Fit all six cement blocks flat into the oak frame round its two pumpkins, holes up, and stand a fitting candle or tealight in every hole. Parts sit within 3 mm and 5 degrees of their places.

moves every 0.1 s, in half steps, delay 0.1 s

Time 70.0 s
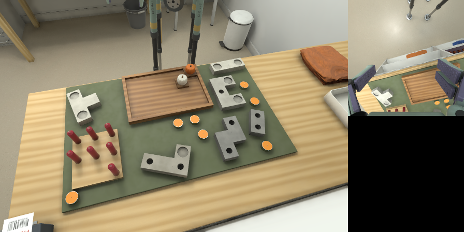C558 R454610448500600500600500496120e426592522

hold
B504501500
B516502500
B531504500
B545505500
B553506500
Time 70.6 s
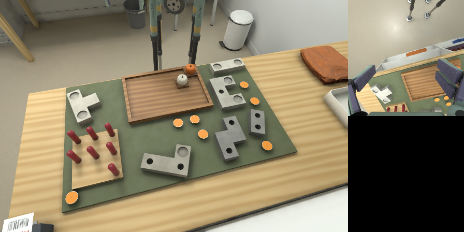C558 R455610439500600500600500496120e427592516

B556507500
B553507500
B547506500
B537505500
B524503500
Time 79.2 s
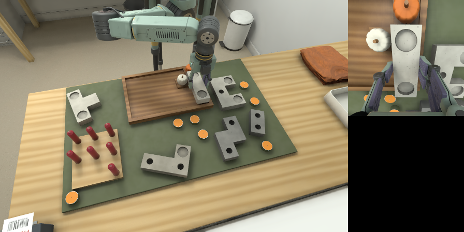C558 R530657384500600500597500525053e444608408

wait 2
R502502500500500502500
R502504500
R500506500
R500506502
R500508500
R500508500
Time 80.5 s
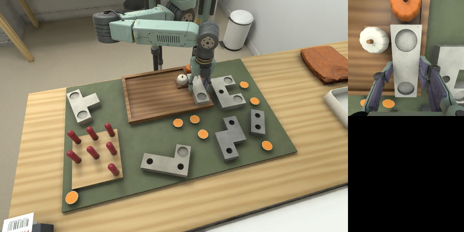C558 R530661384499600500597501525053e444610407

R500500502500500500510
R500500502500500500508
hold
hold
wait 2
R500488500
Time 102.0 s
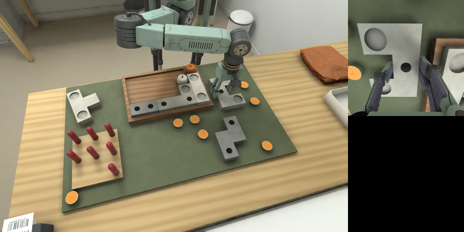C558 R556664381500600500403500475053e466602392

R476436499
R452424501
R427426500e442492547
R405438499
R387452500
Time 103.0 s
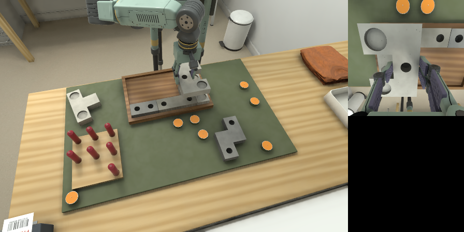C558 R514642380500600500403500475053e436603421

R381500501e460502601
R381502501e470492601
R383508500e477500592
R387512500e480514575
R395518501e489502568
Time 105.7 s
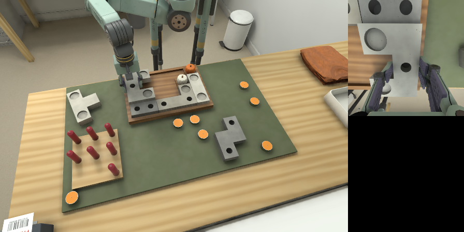C558 R461657380501600501403501475053e422609461

R500506500
R500506500
R500504502
R500504502
R500504500
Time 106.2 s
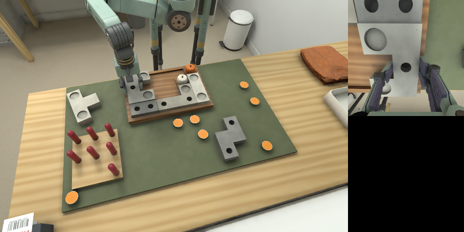C558 R461660380501600501403501475053e422611461

hold
hold
hold
R500500502500500500510
R500500502500500500508
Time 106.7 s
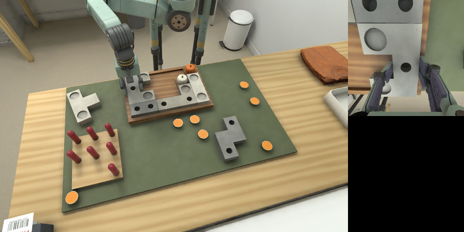C558 R461661380501600501403501475053e422611461

hold
hold
hold
hold
R500484500
R498470498
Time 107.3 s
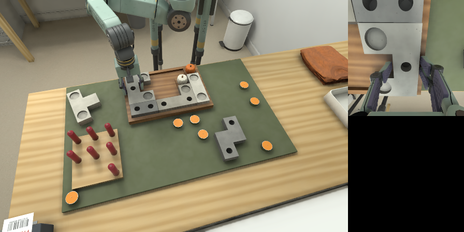C558 R461661381501600501403501475061e422611461

R489460495500498500500
R477462491500496500500
R453476484500492500500
R430490476500488500540
R408500467500484500540e504488497
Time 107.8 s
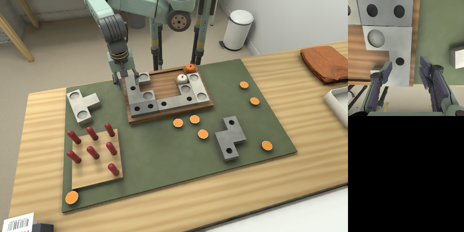C558 R456652378501600501404501472061e423608461

R394504463500482502540e505482493
R387510461498480502540e500504484
R389518461498480502540
R402526465498484502540
R419526471498486502540
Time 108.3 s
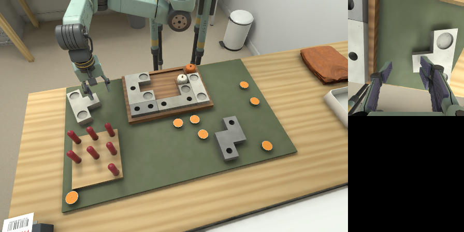C558 R427654368501600501410502456063e423609457

R443520482498490502540
R464514489498494502540
R485506494498498502533
hold
hold
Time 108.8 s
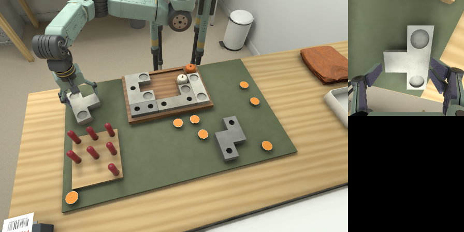C558 R414659364501600500414501449100e422612452

hold
hold
hold
R500510500
R500522500
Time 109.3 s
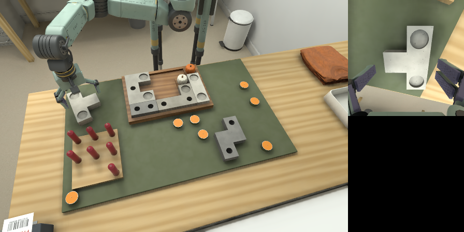C558 R414659364500600500414500449120e422612452

R498530498
R498532498
R500526500
R500516500500500502475
R500510500
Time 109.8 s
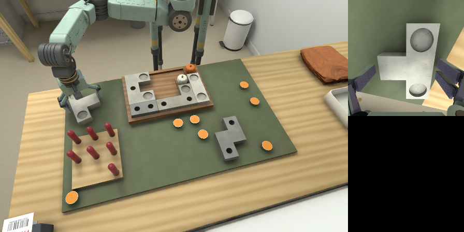C558 R413666363500600500414500449120e422616453

R500506500
hold
R500502500
hold
hold
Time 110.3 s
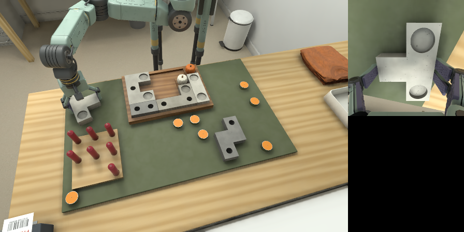C558 R413667363500600500414500449107e422616453

R500496500
R502488502
R507474507500506500500
R516460514500512500500
R534450525500524500500
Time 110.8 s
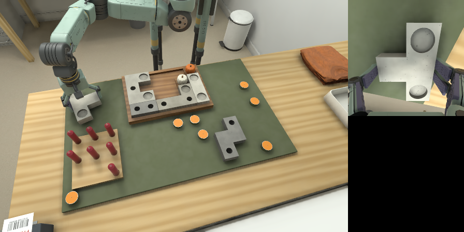C558 R414665364500600501413500450107e422615453

R550452537500536500500
R567454547498546500500
R580456551500554500500
R588458552500558500500
R590462550502556498500
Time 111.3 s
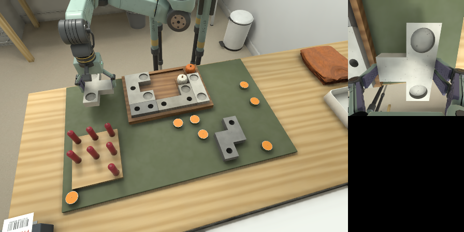C558 R432653376499600500400499491107e423607464

R592472548502558498500
R593482543500558500500
R599494541500560500500e511478519
R598500537502558498500e503494504
R595506531502558498500e499500490
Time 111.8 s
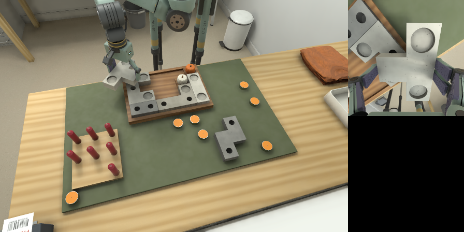C558 R457648388499600500411499545107e427597473

R601508528500560500500e497502478
R602508524500560500500e497504464
R604506520502558498500e497504448
R597506515502554498500e499500439
R590508511500550498500e503502433
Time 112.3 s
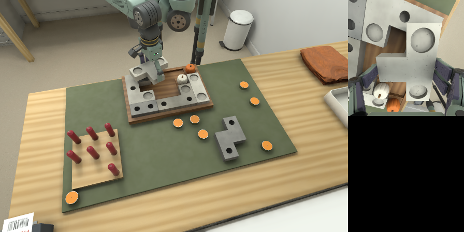C558 R484651395500600501448499586107e426597466

R572508506500540500500e504498443
R553508503500530498500e505502453
R531506502500518498500e499512468
R512504500e495518478
R504502499e496514486
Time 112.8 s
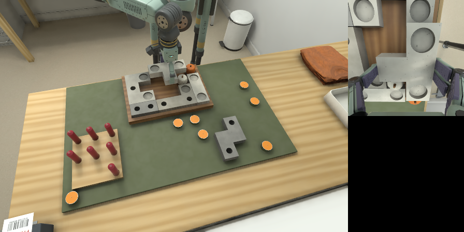C558 R499654397500600500475500597107e427597452

R502500500502500500500e499504494
hold
R500498500
hold
hold
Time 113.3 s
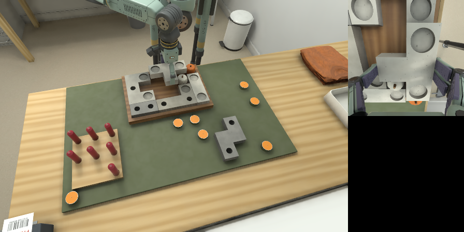C558 R499655397500600501475500597107e427599451

hold
R500500500
R500504500498500502500
R500506500
R500506500
R500506500
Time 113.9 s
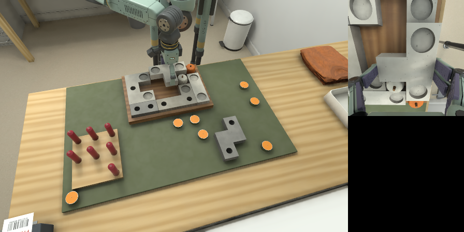C558 R499657397500600500475500597107e427599451

R500506500
R500506500
R500506502
R500506502
R500506500
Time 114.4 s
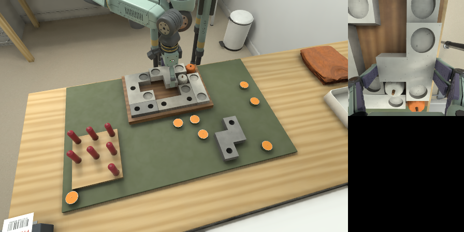C558 R499659397499600500475500597107e426600450

R500506500
R500506500
R500506500
R500506500
R500506500
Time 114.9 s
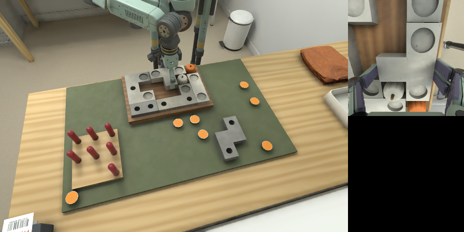C558 R499662397500600500475500597107e426601450

R500504500
R500502500
hold
hold
hold
R500500502500500500510
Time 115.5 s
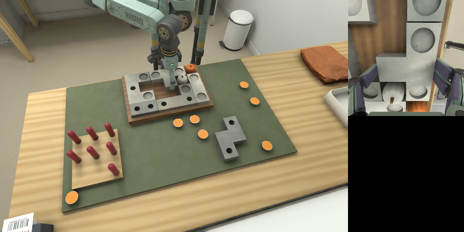C558 R499664397500600500475500597107e426602450

R500500502500500500508
hold
hold
hold
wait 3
R500486500
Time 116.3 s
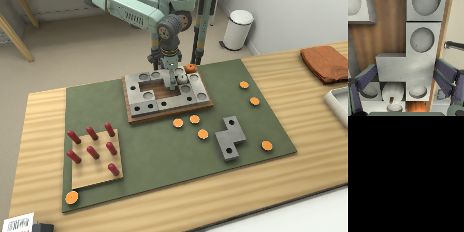C558 R499664397500600500475500597115e426602450

R500470498
R505464489500496500500
R510466474500488500505
R522480453500474500500
R531492431500462500500
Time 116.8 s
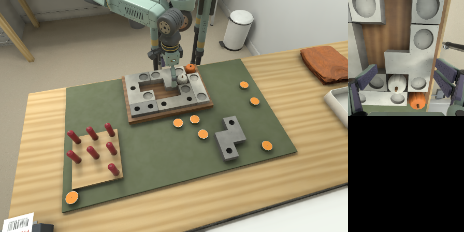C558 R500657394500600500471500596116e427599448

R544500411500452500500e533512392
R556502397500444500500e545518378
R566504394498440500500e556518381
R572504395498440500500e565518388
R576504398498440500500
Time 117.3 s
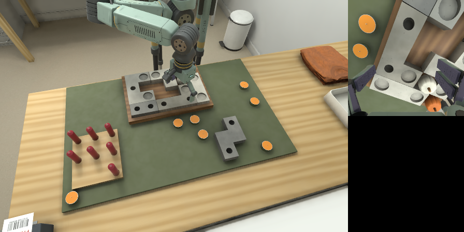C558 R511656373500600501436499576120e438602419

R577506404498440498500
R584506407498440498500
R587506413498440498500
R591508418498440498500
R594508422496442499500
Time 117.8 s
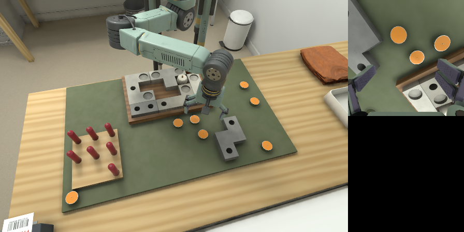C558 R536657344500600501403500523120e461607393

R586506435496448501500
R571506447498458500500
R552504464498470498500
R529502480498482498500
R513500490
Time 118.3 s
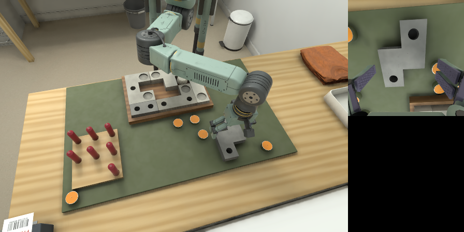C558 R557659329500600501402500480120e485610381

hold
hold
R500500500498500500500
R500500500
hold
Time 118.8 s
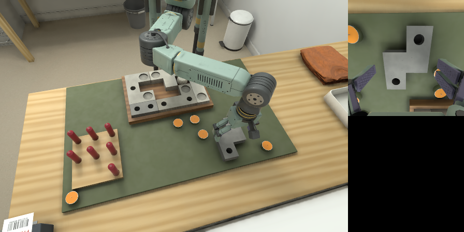C558 R558659327500600500403500476120e486610381

R498508500
R500518500
R500524498
R500524500
R500520500
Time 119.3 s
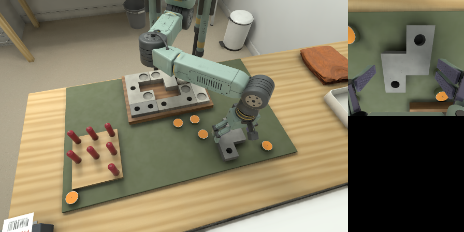C558 R558661327500600500403500476120e486612380

R500514500500500500475
R500508500
R500504500
hold
hold
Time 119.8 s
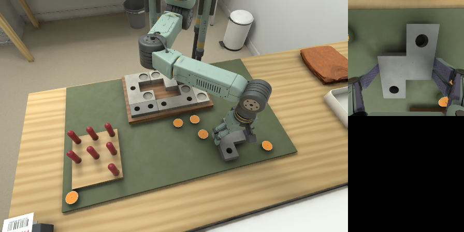C558 R558665327500600500403500476107e486613380

R500492500
R498480500
R491458507500494500500
R482442515500488500500
R465438527500478498500
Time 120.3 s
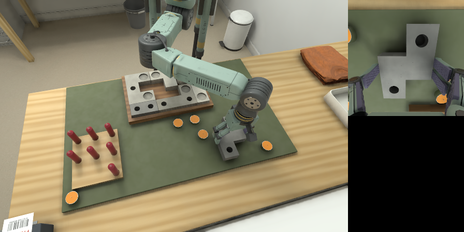C558 R557662328500600500403500475107e485611381

R447448542500466500500
R431464554500454500500e424498533
R420482564502446500500e415510538
R415492567502444500500e409496553
R413496567502444502500e410484565
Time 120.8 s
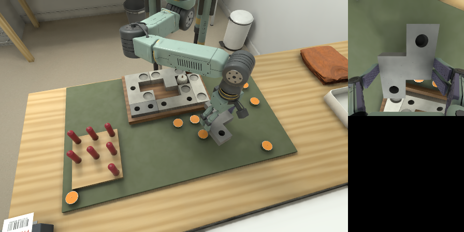C558 R542651340500600499418500442107e468609389

R413496569500444502500e415496567
R415496567502444500500e419508568
R413498567502442500500e422496580
R413498569502442500500e427500585
R413496569500442502500e431496595
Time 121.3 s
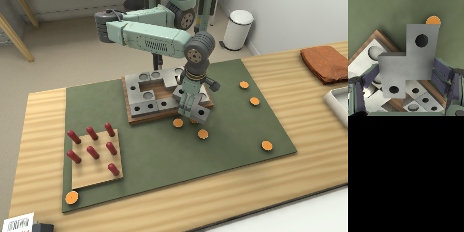C558 R518651358500600500459500409107e445608407

R413496569500442502500e439498598
R418496564502446500500e450492600
R424498559502450500500e457494599
R440498547502460502500e467504577
R456500534500472502500e482498557
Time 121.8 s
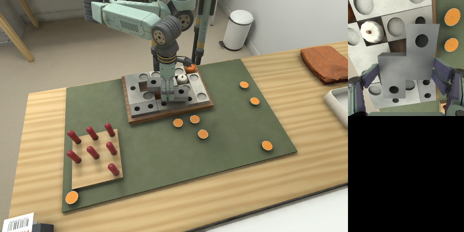C558 R496651375500600499511499401107e429607434

R477504519500484500500e491490540
R489506510502492500500e499486520
R496504503e501488508
hold
R500498500
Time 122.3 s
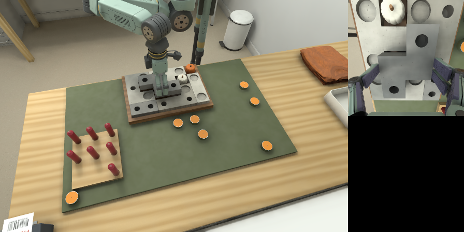C558 R489653380500600500525500403107e426606443

hold
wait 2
R500498498
R502502498500502500500
R502506498
R502506500
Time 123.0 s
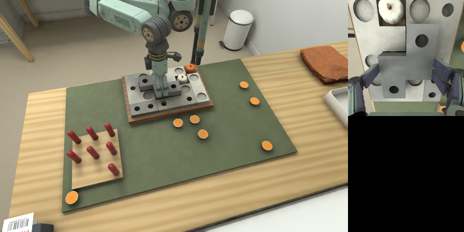C558 R489654380500600500524500403107e426606443

R500506502
R500508502
R500508500
R500506500
R500506500
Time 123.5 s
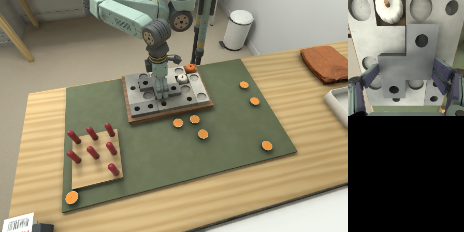C558 R489657380500600500524500403107e426607443

R500506500
R500508500
R500508500
R500504500
hold
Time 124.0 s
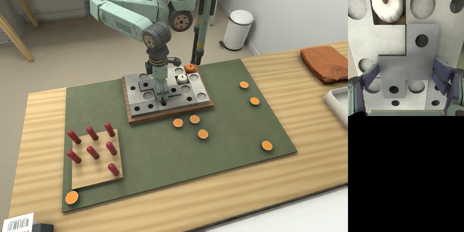C558 R489660380500600500525500403107e425609443

hold
R500500500498500500510
R500500500498500500508
hold
hold
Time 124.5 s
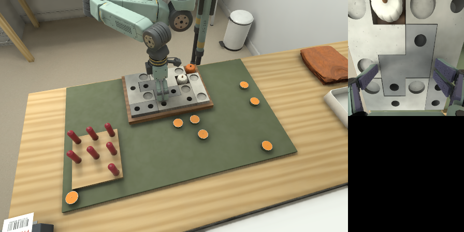C558 R489660380500600499525499403115e425609443

hold
hold
R500486500
R500470500
R500462498500502500500
R503464492502504500460
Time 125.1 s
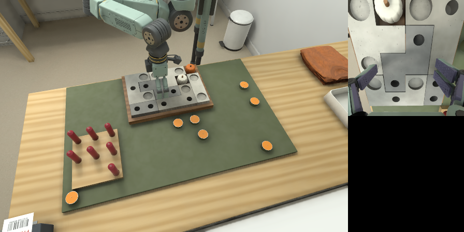C558 R489656380500600499524499403115e426608443

R510478472502512500460
R520492453500522500460
R533500431500534500460
R550500412500544500460
R570500407500550500460
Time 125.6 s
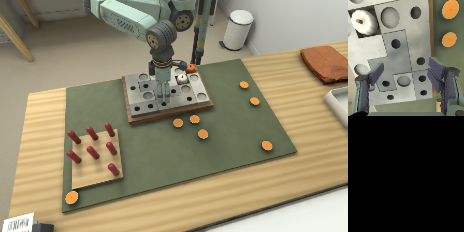C558 R495652368500600501503501400089e430602434

R587500413498552500465e564498394
R595502432498550500500e563508404
R596508448498548500500e566496422
R582518466498538500500
R560528481498526500500
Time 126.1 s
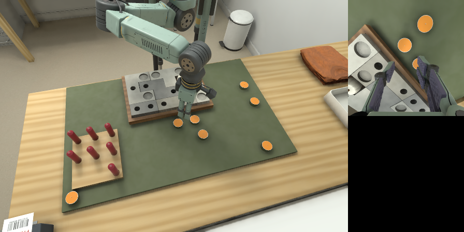C558 R519653349500600501458501409050e449599408

R533528491498516498500
R514522496
R506510499
hold
hold
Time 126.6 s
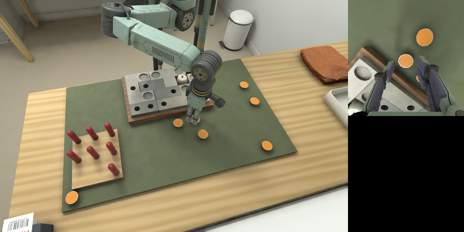C558 R526658347500600500450500414050e454600402

R498500500500502500500
hold
R500500500500500500500
R500502500
R500508500
R500516500
